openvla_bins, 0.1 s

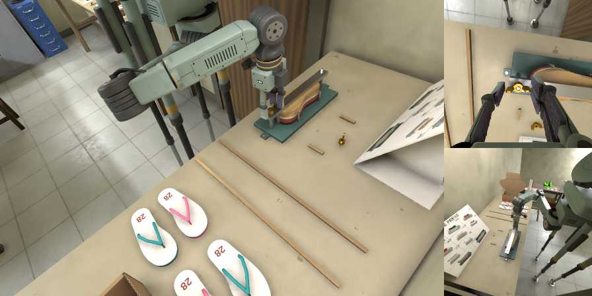R 144 -119 770, 17 63 75, 65 -65 40, 49. Base. Camera 632, -17 -63 -76

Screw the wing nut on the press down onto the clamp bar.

128 128 128 120 100 96 105 128 128 128
